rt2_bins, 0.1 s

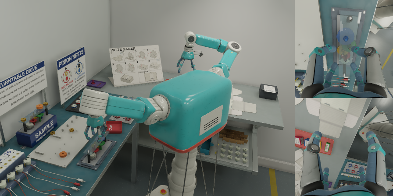R 340 -375 243, 1 1 -100, 0 100 1, 126, tips 0 -73 123, 72 0 123, 0 72 123, -72 0 123. L 270 417 93, 0 1 -100, -24 -97 -1, 53, tips 0 33 123, 34 0 123, 0 -34 124, -34 0 124. Base. Camera -705 1066 925, 62 -64 -46, -70 -71 5

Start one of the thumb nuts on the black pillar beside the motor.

0 128 128 128 128 128 128 0 128 128 128 128 128 128 128 128 128 128 128 128 141 128 127 128 128 151 171 128 132 127 130 128 127 128 125 127 125 128 127 128 128 128
